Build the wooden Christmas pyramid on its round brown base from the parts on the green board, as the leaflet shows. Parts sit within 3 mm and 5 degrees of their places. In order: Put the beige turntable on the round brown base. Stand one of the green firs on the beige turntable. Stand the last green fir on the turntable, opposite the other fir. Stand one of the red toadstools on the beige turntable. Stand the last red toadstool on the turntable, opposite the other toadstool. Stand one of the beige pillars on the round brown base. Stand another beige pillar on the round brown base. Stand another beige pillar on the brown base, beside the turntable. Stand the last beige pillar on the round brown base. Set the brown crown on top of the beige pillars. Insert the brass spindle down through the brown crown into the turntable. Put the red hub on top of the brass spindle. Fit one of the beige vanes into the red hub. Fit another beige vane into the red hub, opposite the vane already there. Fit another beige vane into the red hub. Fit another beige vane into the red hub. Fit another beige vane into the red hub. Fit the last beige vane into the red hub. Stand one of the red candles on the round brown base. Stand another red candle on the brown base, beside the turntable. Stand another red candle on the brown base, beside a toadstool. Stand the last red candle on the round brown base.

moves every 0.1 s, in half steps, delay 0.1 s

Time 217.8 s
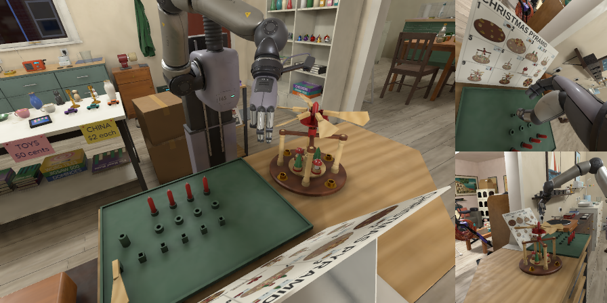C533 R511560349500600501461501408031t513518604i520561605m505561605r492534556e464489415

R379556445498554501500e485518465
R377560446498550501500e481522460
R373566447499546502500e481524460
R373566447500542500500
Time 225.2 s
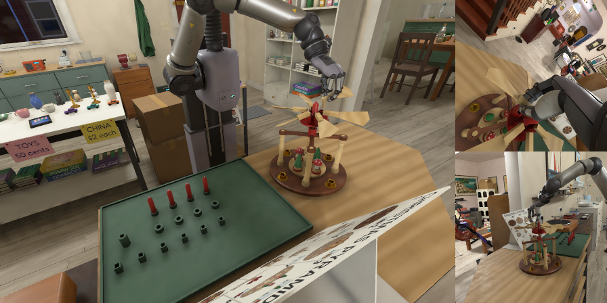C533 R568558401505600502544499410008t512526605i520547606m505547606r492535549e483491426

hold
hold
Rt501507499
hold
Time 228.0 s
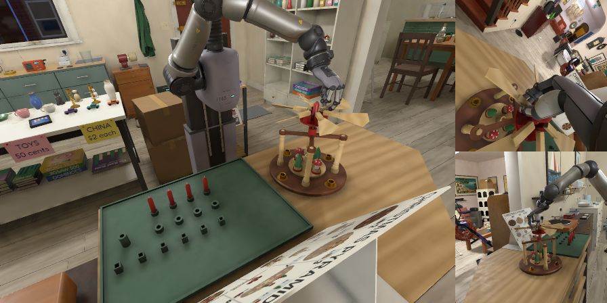C533 R568566401498600501542502409008t512526605i520547606m505547606r492535549e488495423

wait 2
Rt501504499i499498499m500499499
Rt500501500i500499500m500499500
Rt500498500i500502500m500502500
Rt500497500i500503500m500503500
Rt500496500i500504500m500504500
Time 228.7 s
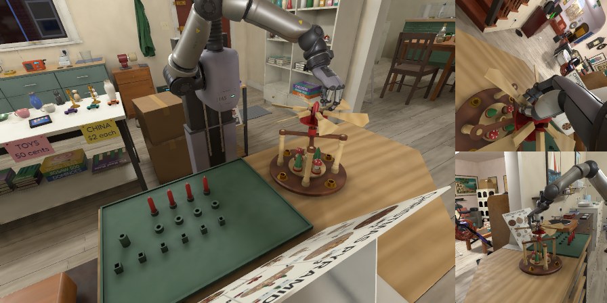C533 R568566401498600501542502409011t512524605i520548606m505548606r492535549e488495423

Rt500493500i500509500m500509500r500500502
Ri500511500m500511500r500499504
Rt500497499m500508499r500499504
Rr500499504
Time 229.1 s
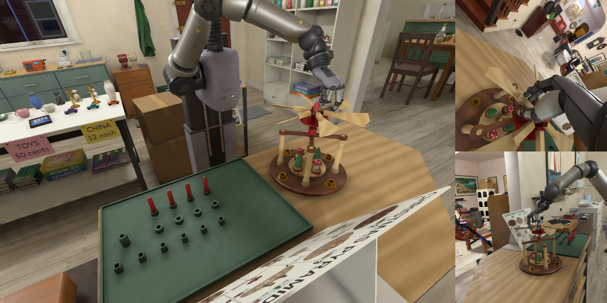C533 R568566401498600501542502409027t512518605i520558606m505558606r492534552e488495423

Ri500501500
hold
hold
R501490502
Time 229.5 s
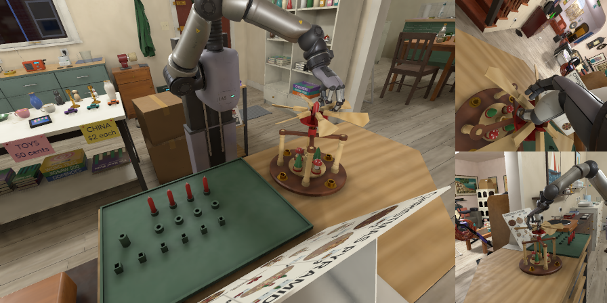C533 R568566401498600501542502409029t513518604i520560606m505560605r492533555e488495423

R501474502
R495456497500494500500
R484446490501486498500
R479448486501484498500
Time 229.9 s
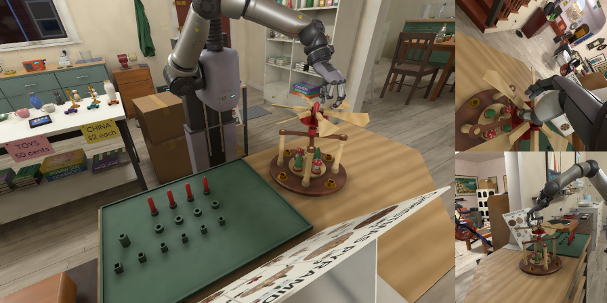C533 R568560401498600501545502411029t513518604i520560606m505560605r492533555e485493423

R481458487
R489474493500494500500
hold
R498496501
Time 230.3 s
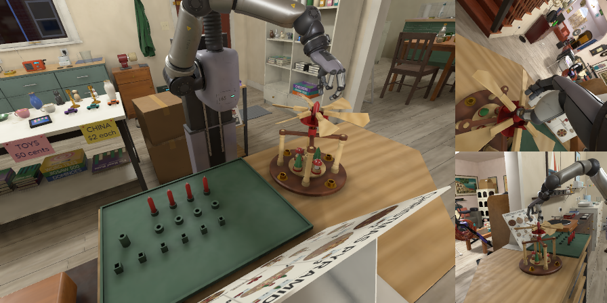C533 R565554399499600501550502413029t513518604i520560606m505560605r492533555e480491421

hold
hold
hold
Rt500499500i500502500
Rt500493501i499509501m499493497
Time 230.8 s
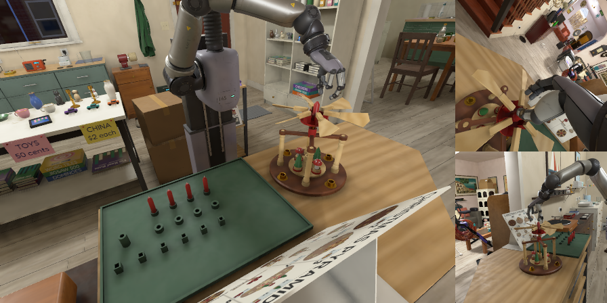C533 R565554399499600501550502413029t512518604i520560606m505560605r492533555e480491421

Rt500483502i497519501m499480481
Rt500476500i495523499m500478468
Rt500478498i494520497m501486466
Rm501495478
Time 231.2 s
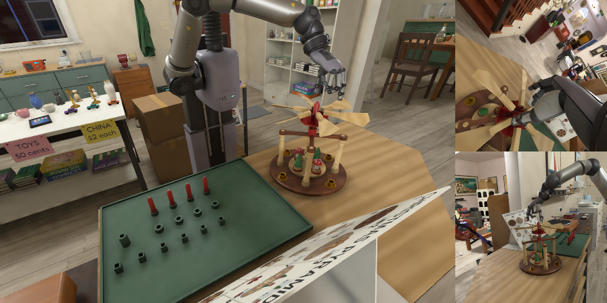C533 R565554399499600501550502413052t512496605i515584606m505538575r492533555e480491421

Rm500498491
Rm500499495
Rm500500496
R495494497t500512501i499492501
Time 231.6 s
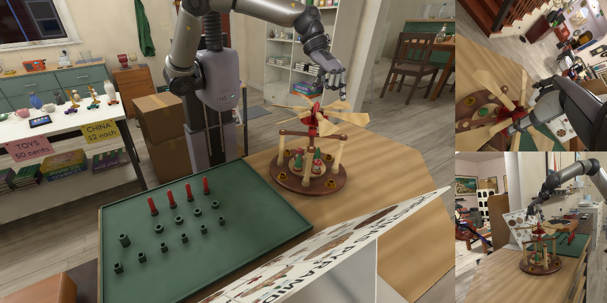C533 R565554399499600501550502413060t512490603i513589604m505536564r492533555e480491421

R485486492501496498500t500515501i499489501
R464476479503492495500t500514501i499488501e448492472
R441468466505486490500t500511500i500487500
R418470450509478487500t500504500i500494501
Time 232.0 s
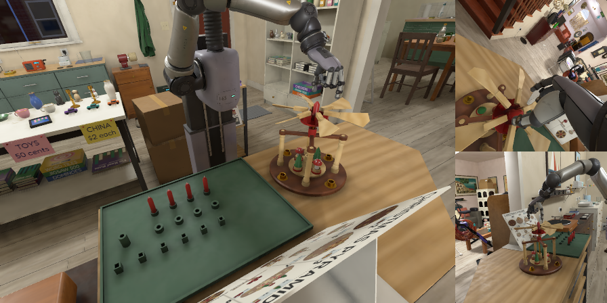C533 R560551396501600503553502415037t512506605i512575605m505537562r492533555e473490417

R397478435512470484500t501517498i501483499m500500498r500501499
R387498430515464481500t500503500i500496500m501500500r500500501e341540417
R386520428519462480500t501513498i501486498m500500499r500500499e338572409
R390542433523460478500t500495500i500504500m500500501r500500501
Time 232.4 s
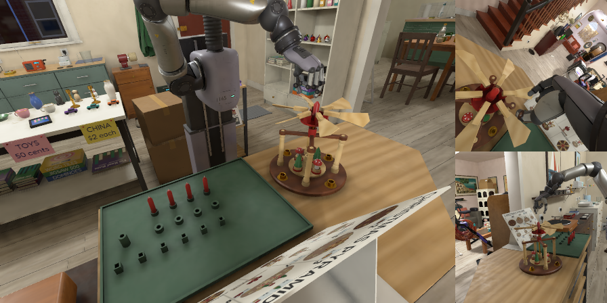C533 R542550385511599512569501428022t513515604i513563605m506537562r492534555e446495404

R396558440527458477500
R400570447529456479500
R404578452532456480500
R406582458532458482500
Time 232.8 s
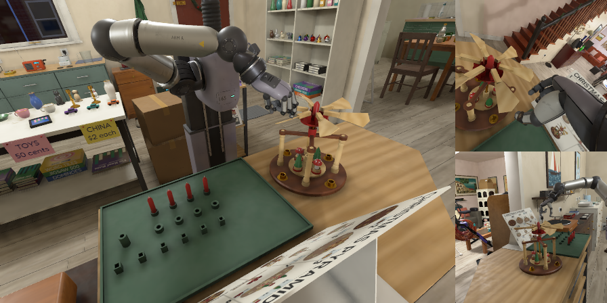C533 R524561375518593533585502448028t513511604i513567605m505537562r492534555e424517392

R407584462534458481500
R408586467537460483500
R407590470540460486500
R408590472540462488500
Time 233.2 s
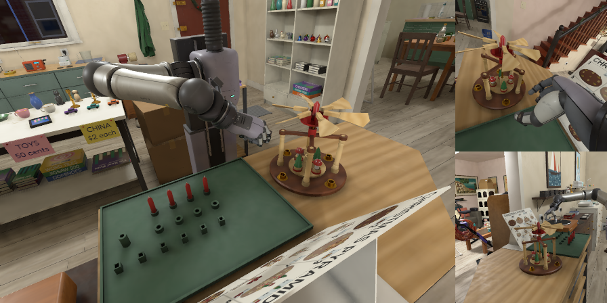C533 R508576370517581556595501470028t513511604i513567605m505537562r492534555e416535390

R406592474541464490500
R405590477539466492500
R402592480538470495500
R405586485532474496500
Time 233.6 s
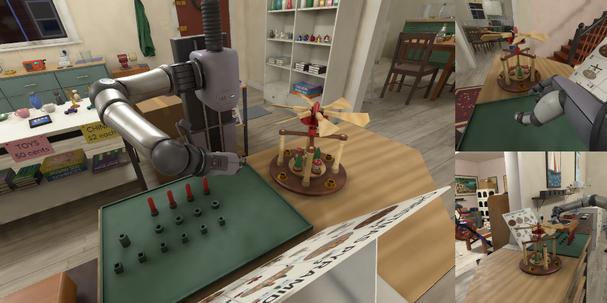C533 R490591366507564577600500491029t513511604i513567605m505537562r492534555e418545387

R415576490527478498500e528554487
R431560494521484500500e526546488
R449546499515488502500
R465532502
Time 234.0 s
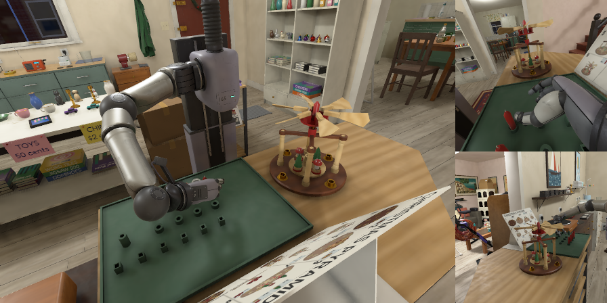C533 R477603364499552586600500501029t513511604i513567605m505537562r492534555e423553385

R478520505504494501500
R487512506
hold
hold
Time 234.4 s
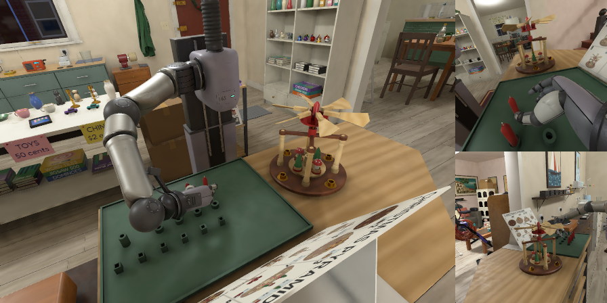C533 R474606365497550587600500504029t513511604i513567605m505537562r492534555e423555385

hold
hold
R502504512t500506500i500495500
R501512525
R500518535i500495500
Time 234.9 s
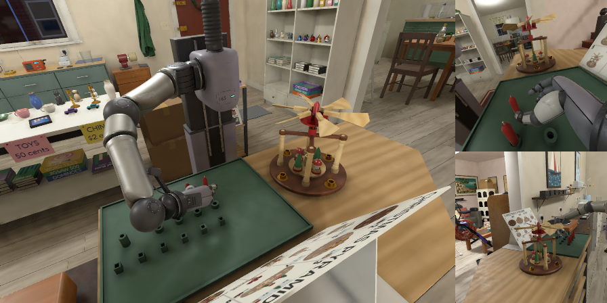C533 R474607366497550587600500504023t513514604i513564605m505537562r492534555e422555385

R499518538t500504500i500495500
R500516534t500504500i500495500
R500512527i500495500
R500508519t500503500i500495500
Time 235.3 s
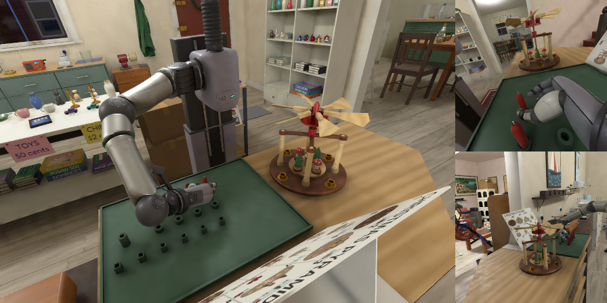C533 R473610372497550587600500504016t513519604i513559605m505537562r492534555e419555387

R500506513t500503500i500495500
Rt500504500i500495500
Ri500495500
Rt499504500i500495500
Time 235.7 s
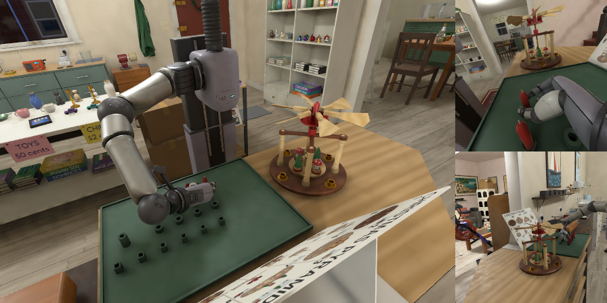C533 R473611373497550587600500504010t513522604i513553606m505537562r492534555e418555387

Rt499504500i500495500
Rt500504500i501494500
Rt500504500i501494500
Rt501502499i501496498
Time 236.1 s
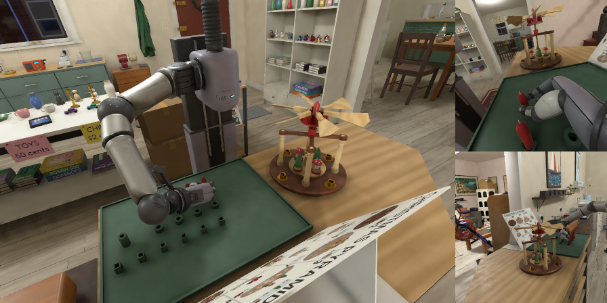C533 R473611373497550587600500504005t512525605i513549606m505537562r492534555e418555387

R501496502t501504499i501496498m500500498r500500498
R501484502m500500497
R501468502t500506499i500496499r500500497
R504452501500502500500i500495499m500500497
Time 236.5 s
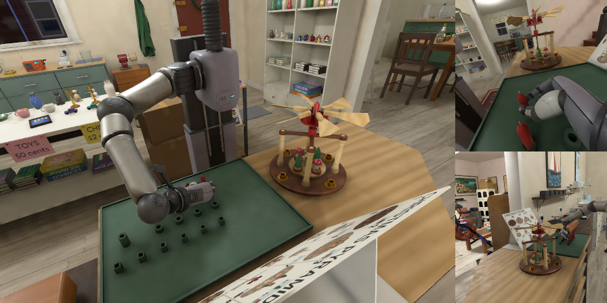C533 R473609373497550587600500504005t513525604i514548605m505537560r492534553e417554388

R511440501
R532430496500506500500r500501498
R558424493500510500500
R592426487501518502500
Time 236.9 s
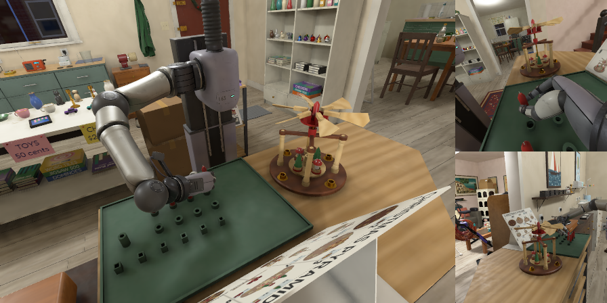C533 R478598372500550586600500501004t512526605i513548606m505537558r492535551e415550389

R618436481500522500500
R635454476502526499500e553492474
R642472471502528499500e565498472
R643488469502530499500e573504472
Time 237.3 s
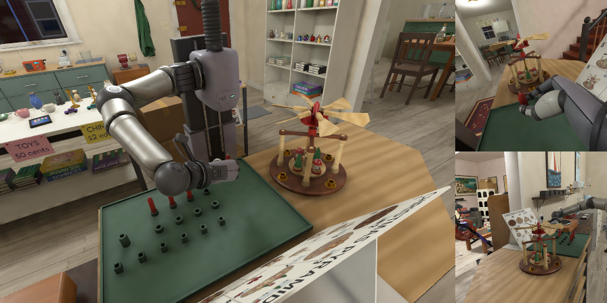C533 R500589368511549586599500487004t512526605i513548606m505537558r492535551e424547384

R646502470500532500500e576508475
R644514473500532500500
R645526477500530500500
R644536485500528500500
